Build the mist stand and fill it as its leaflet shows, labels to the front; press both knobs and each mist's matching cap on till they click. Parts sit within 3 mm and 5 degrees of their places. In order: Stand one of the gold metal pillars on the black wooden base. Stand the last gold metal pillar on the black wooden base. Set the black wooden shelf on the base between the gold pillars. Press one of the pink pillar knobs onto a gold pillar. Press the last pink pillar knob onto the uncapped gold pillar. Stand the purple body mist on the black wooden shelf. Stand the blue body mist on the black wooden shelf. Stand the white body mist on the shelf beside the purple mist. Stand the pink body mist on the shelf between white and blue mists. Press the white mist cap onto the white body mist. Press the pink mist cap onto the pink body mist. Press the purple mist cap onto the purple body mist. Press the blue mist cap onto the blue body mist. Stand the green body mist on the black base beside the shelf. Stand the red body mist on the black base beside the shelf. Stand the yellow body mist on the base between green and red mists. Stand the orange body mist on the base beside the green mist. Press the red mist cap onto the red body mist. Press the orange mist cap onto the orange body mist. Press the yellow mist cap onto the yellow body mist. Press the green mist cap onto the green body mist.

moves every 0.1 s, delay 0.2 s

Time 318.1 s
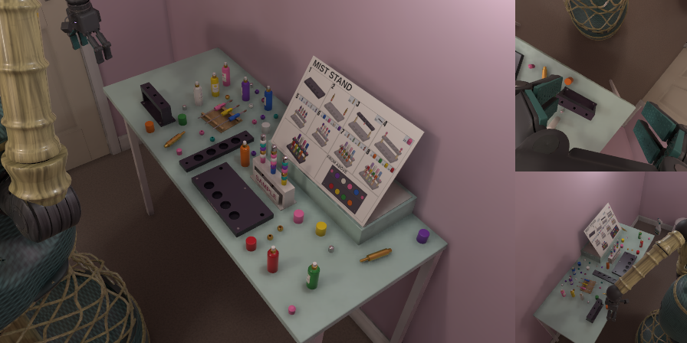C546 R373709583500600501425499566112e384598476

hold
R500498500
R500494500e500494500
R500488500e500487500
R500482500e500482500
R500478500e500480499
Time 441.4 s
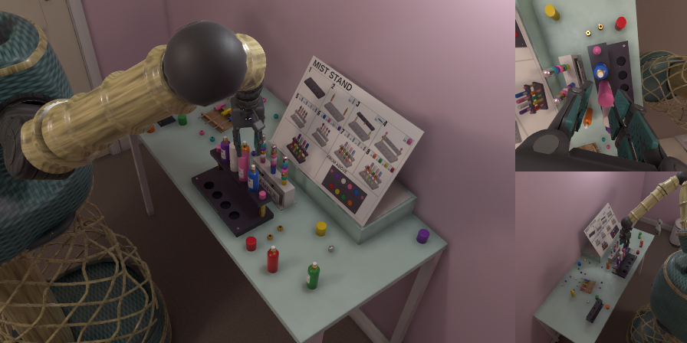C546 R496724492499600503400500494036e482598392

R547498470502516500500e494515472
R546500470502517499500e495514475
R546500470503518499500e495513478
R547500470503518499500e496512482
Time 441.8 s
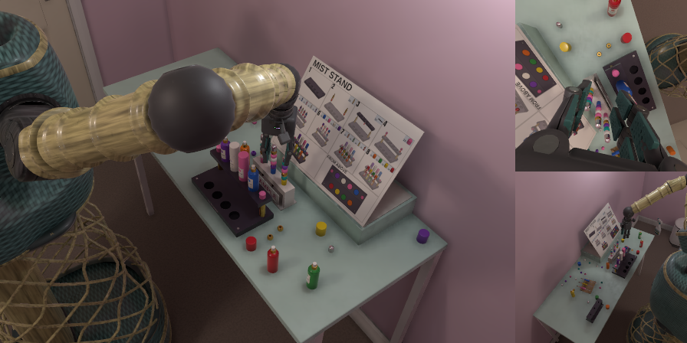C546 R516721479499600508402497520041e478605376

R547500469502518499500e496511485
R546500469502518499500e498510488
R547500470502518498500e499509490
R547500471502518498500e501508494
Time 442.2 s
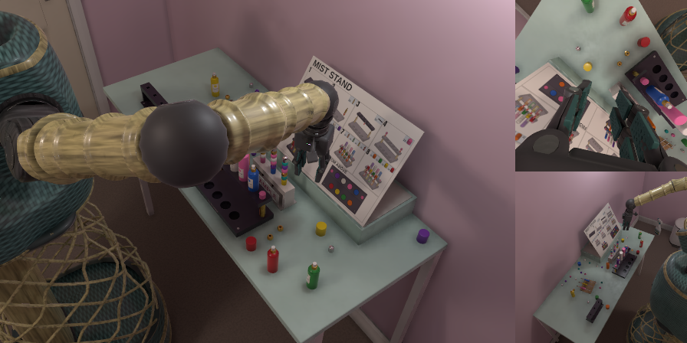C546 R536721465502599513411496545041e476611367

R547500472502518498500e502508497
R548499475502518497504e505506501
R551499479502518497500e510504508
R552500486501516498500e515504516
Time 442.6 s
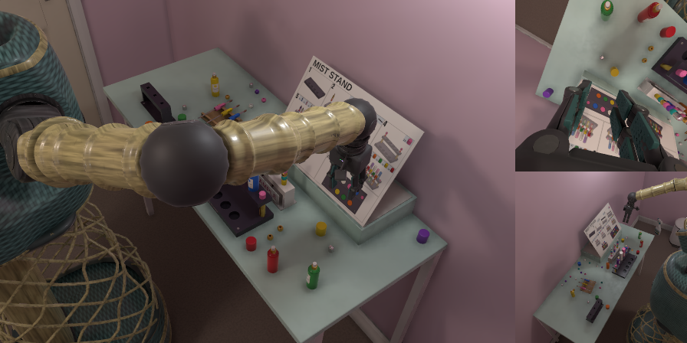C546 R557721452507599516426494568041e476616364

R554500495500509498500
R555501503500503498500
R554503510
R549511514e531517538
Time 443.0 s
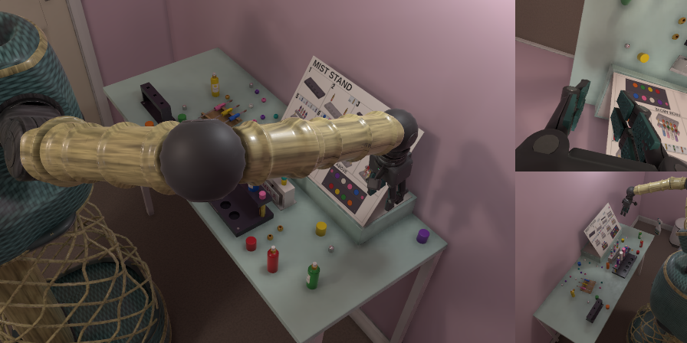C546 R580721445512598516443494582045e483619370

R542524516e530523535
R534538513500500499505
R525547509
R515552507
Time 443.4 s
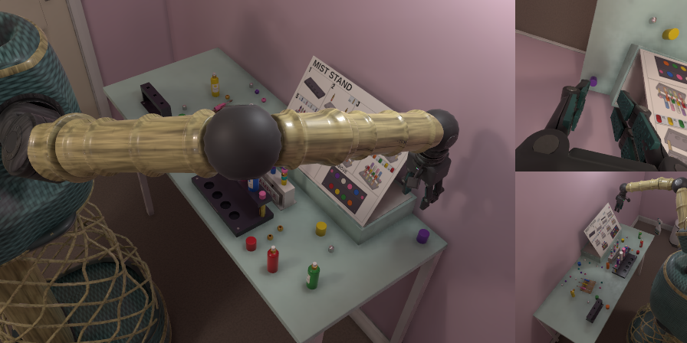C546 R601726450512598515443494582045e496626386

R509554505500500498497
R505552503e513529510
R502546502
R500534501
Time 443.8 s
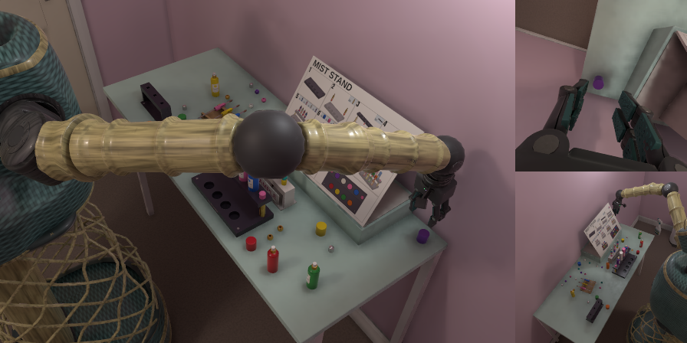C546 R610748452513598515444495582049e505638397

R498517502
hold
hold
hold
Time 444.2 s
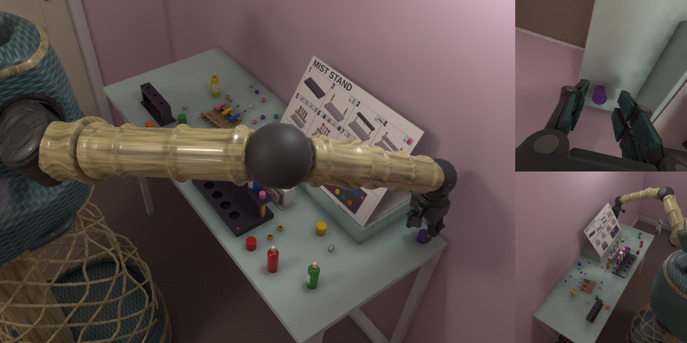C546 R611763452513598515443495582047e509646399

hold
R508514505500499500496
R514526511500499500492
R512529511
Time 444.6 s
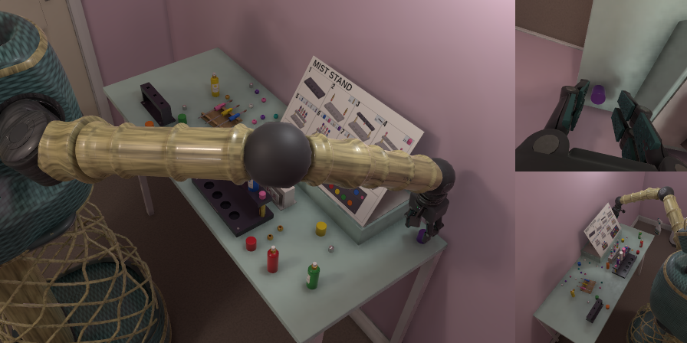C546 R611762453514598515443495582047e509646399

R507524507
R501512503
R499502501
hold
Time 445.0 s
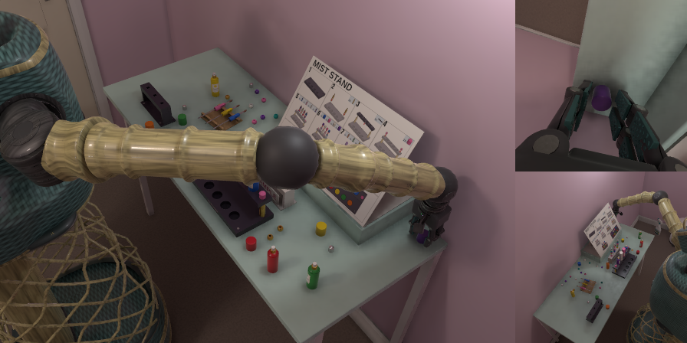C546 R616774456513598515443495582039e513655407

hold
hold
R500499500500501500460
hold
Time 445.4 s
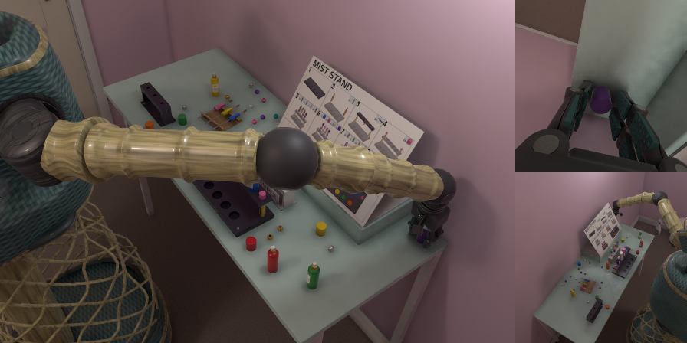C546 R616775456514598515443495582039e513656407

R499499501500500500500
hold
hold
hold
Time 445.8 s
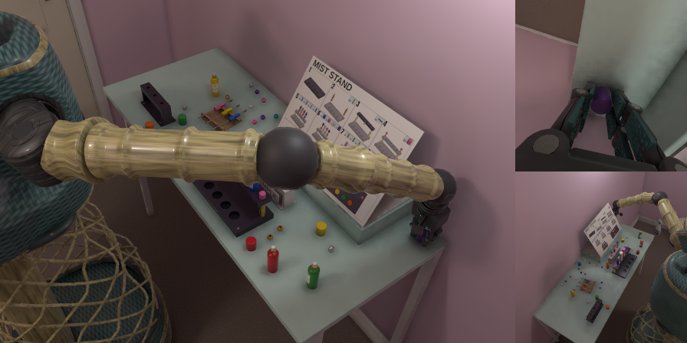C546 R616775456514598515443495582028e513656408

hold
hold
R499498501
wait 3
R500480500
R499460500e494479490
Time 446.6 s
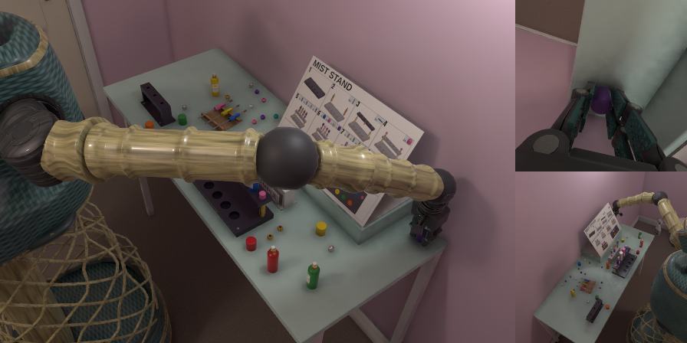C546 R615774456514598515443495582028e513656407

R497447500e491473487
R495445500e489471487
R494444499
R492445497
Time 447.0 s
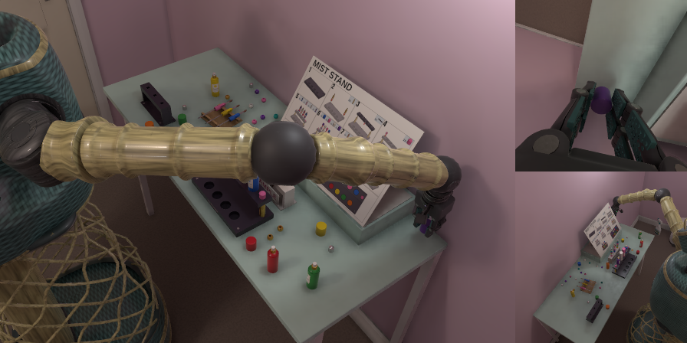C546 R615761456514598516443495582028e510648404

R488445496
R483446495e482471480
R474452492e478472473
R466460489e475473468
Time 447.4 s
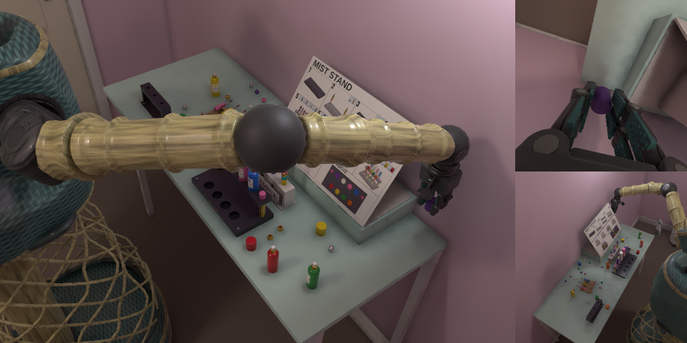C546 R612737455514598516443495582028e504634397

R456475487e472478463
R449489488e471483462
R445498493500499501500e472487465
R445499500499496501500e475489470
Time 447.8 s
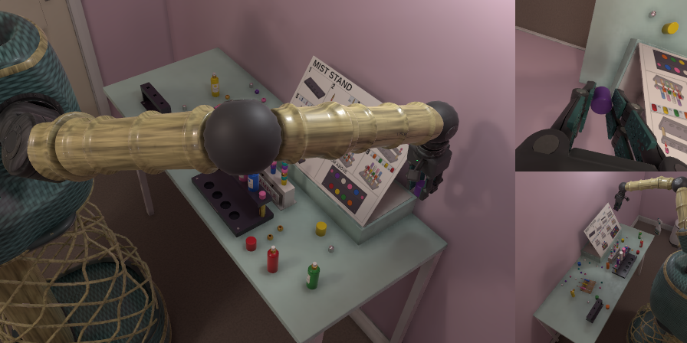C546 R597720451515598516443495582028e493622383

R445500509499490501500
R447500517499485501500
R449501524499482501500e490498489
R451500528499482501500e494499494
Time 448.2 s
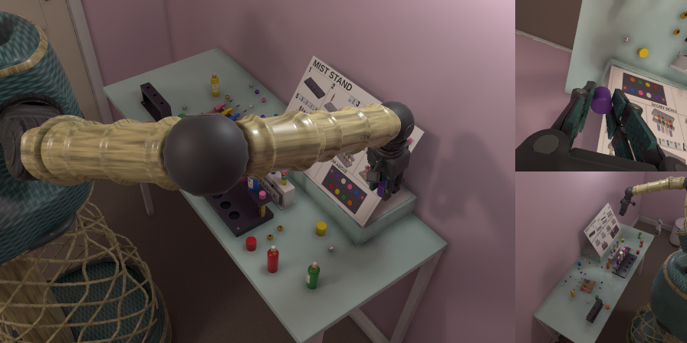C546 R574719451514598517437496578028e482617369

R452500531500482501500e497497499
R453500532500483501500e499496502
R452500533500483501500e501496504
R453500532500482501500e502496506
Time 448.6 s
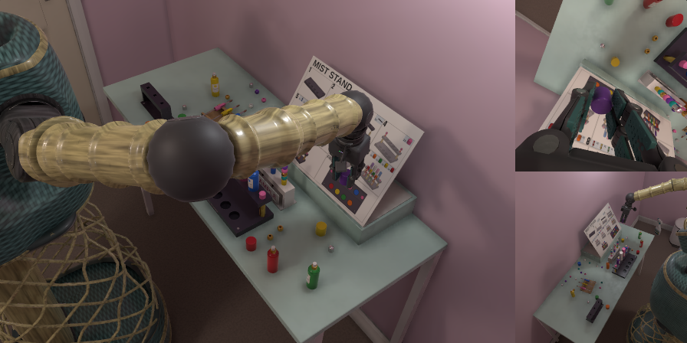C546 R553719463509598519419496559028e478615366

R454500532500482500500e503495509
R453501532500483500500e504494512
R452501533500483501500e505493514
R453500533500482501500e507493517
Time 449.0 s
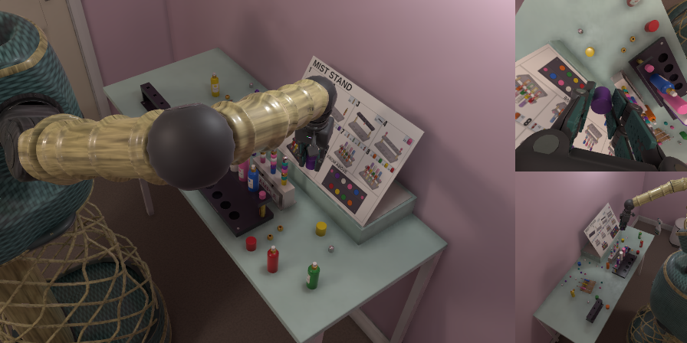C546 R533719476505598520407497536028e478612369

R454500532501482501500e507492519
R453500532501483500500e507491522
R453501532500484500500e508491525
R453501532500485501500e508489529
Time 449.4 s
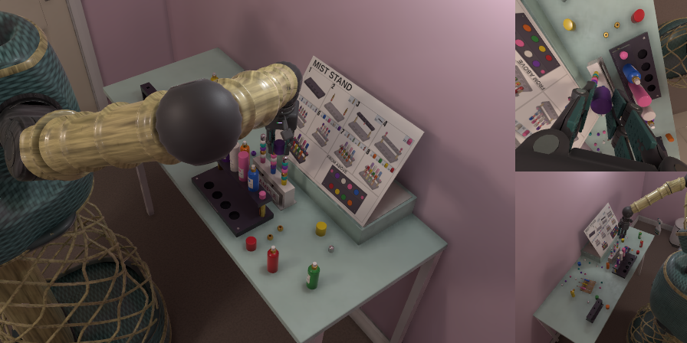C546 R513719491500598520401497510028e481608377

R453503532501486501500e509488533
R454505532501485500500e510490536
R457511529501481500500e513497537
R463517525500479501500e516504535
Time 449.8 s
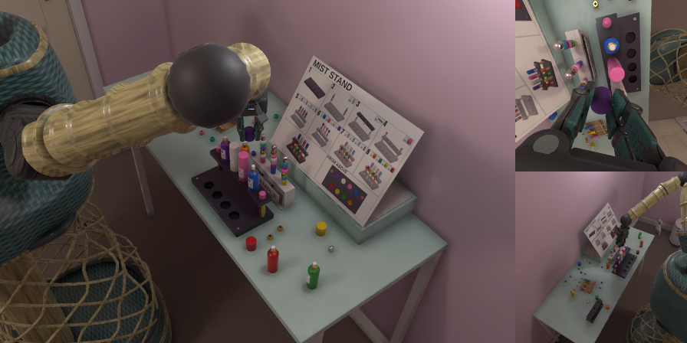C546 R493720504496598519401498488028e484602391

R478522516501484501500
R492523506501491501500
R498514500
hold
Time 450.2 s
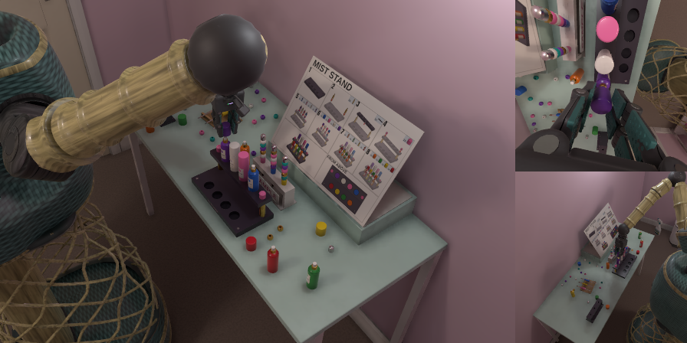C546 R478726515492598517408499462028e490602406

R499500500
hold
hold
hold
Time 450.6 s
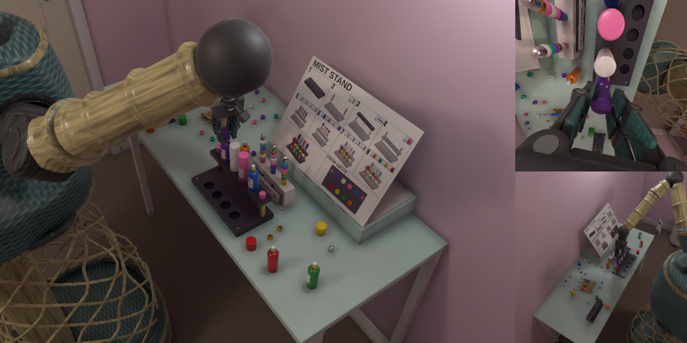C546 R477730515490598518409498459028e492604408

R500500500
R500501500
hold
hold
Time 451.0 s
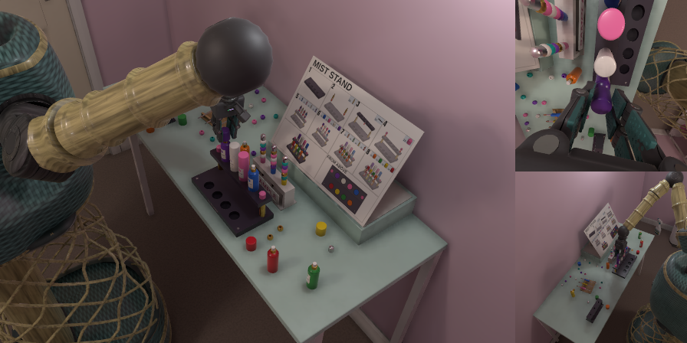C546 R477730515490598518409498459028e492604408

hold
R500501500
R500503500
R500505500
R500505500
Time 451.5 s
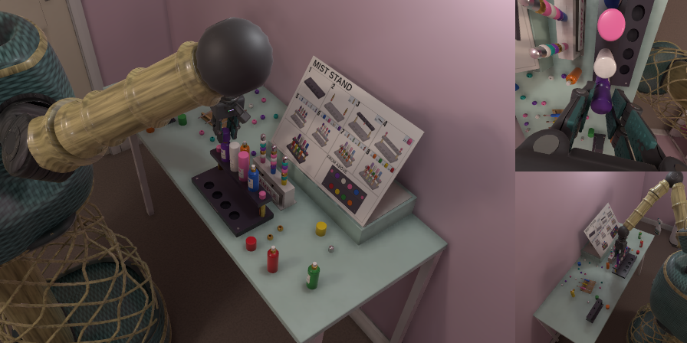C546 R478731515490598518409498459028e492604408

R500505500
R499505500
R499505500
R500505500
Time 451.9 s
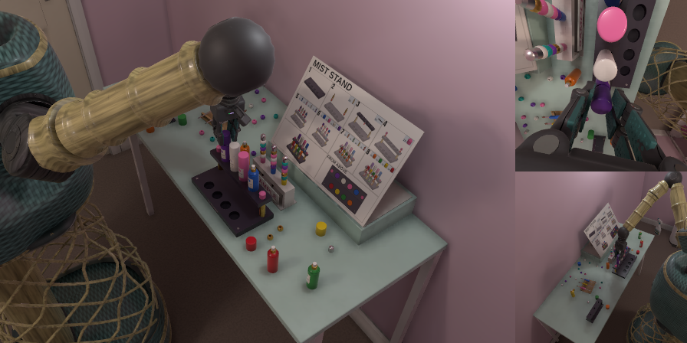C546 R478733515490598518409498459028e493604409

R500505500
R500505501
R500505501
R500506500
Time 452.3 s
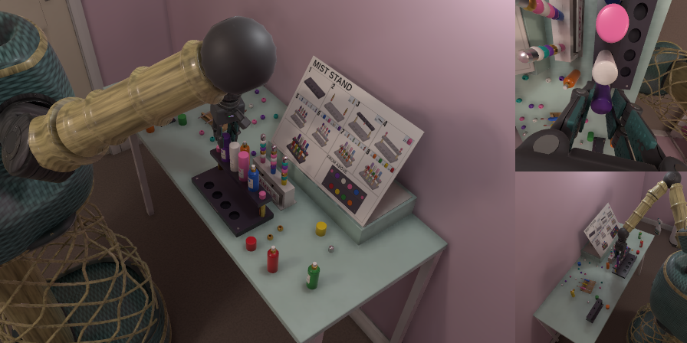C546 R478735515490598518409498459028e493605411

R500507500e503504502
hold
R501500500
hold
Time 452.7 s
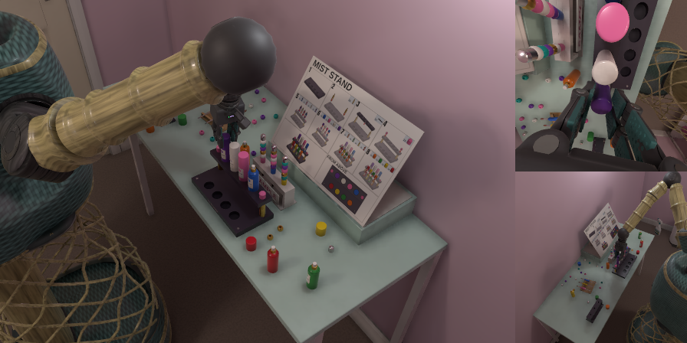C546 R478736515490598518409498459028e494605411

R499501501
hold
hold
hold
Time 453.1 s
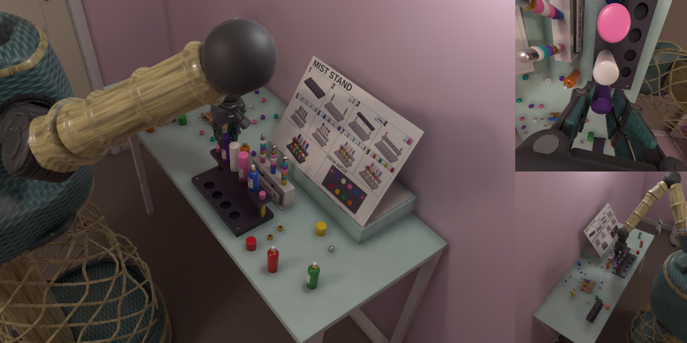C546 R478736515490598517409498459028e494605411

R500500500
hold
hold
hold
